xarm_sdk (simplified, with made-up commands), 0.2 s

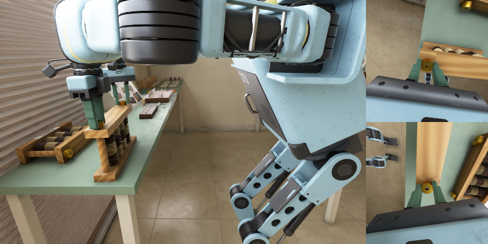R 566 -22 952, -1 0 -100, 92 38 -1, 27. L 554 220 951, 0 0 -100, -3 -100 0, 29. Base. Camera 301 716 1109, 5 -95 -32, -100 -4 -5
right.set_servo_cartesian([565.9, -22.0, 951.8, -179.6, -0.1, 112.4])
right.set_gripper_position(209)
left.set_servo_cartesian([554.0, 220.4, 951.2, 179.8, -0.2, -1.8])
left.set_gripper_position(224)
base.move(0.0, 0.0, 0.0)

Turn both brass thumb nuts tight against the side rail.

right.set_servo_cartesian([566.2, -22.9, 951.8, -179.9, 0.6, 86.4])
right.set_gripper_position(124)
left.set_servo_cartesian([554.2, 221.3, 951.3, 180.1, -0.1, -28.1])
left.set_gripper_position(124)
base.move(0.1, 0.0, 0.0)
